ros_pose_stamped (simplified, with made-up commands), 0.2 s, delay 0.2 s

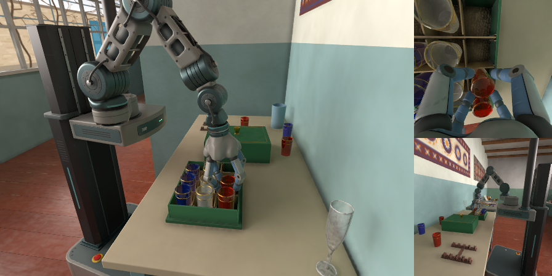R 537 -110 83, 17 3 -99, 84 -53 13, 55, tips 0 -38 157, 35 0 157, 0 36 158, -37 0 157. Base. Camera 708 -690 481, -35 85 -39, 93 37 -2
pose: {position: {x: 0.5373, y: -0.1103, z: 0.0831}, orientation: {x: 0.872, y: 0.483, z: 0.080, w: 0.028}}
gripper: {position: 0.0548}
thumb: {thumb_x: 0.0000, thumb_y: -0.0376, thumb_z: 0.1566}
index: {index_x: 0.0355, index_y: 0.0000, index_z: 0.1574}
middle: {middle_x: 0.0000, middle_y: 0.0362, middle_z: 0.1575}
ring: {ring_x: -0.0373, ring_y: 0.0000, ring_z: 0.1574}
base: {forward: 0.0000, left: 0.0000, turn_left: 0.000}

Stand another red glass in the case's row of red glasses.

pose: {position: {x: 0.5373, y: -0.1103, z: 0.0956}, orientation: {x: 0.872, y: 0.483, z: 0.080, w: 0.028}}
gripper: {position: 0.0620}
thumb: {thumb_x: 0.0000, thumb_y: -0.0398, thumb_z: 0.1576}
index: {index_x: 0.0409, index_y: 0.0000, index_z: 0.1573}
middle: {middle_x: 0.0000, middle_y: 0.0408, middle_z: 0.1574}
ring: {ring_x: -0.0402, ring_y: 0.0000, ring_z: 0.1573}
